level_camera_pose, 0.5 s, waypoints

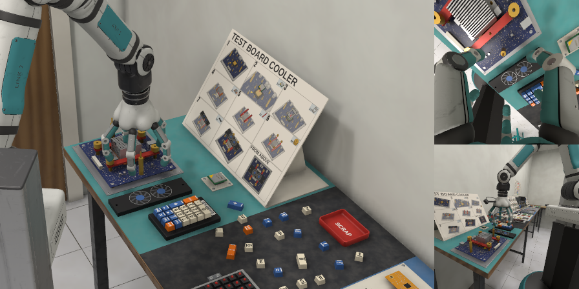R -147 975 1409, 2 100 1, 48 0 -87, 120, tips 0 -70 146, 64 -21 147, 40 54 147, -40 54 147, -63 -21 146. Base. Camera 1085, 2 56 83, 100 -4 0
R463744602502600501548500413120t500500500i500500500m500500500r500500500l500500500 B500500500

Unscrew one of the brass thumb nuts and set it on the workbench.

R453742614508600502545498411083t500516500i479506500m487482500r513482500l521507500
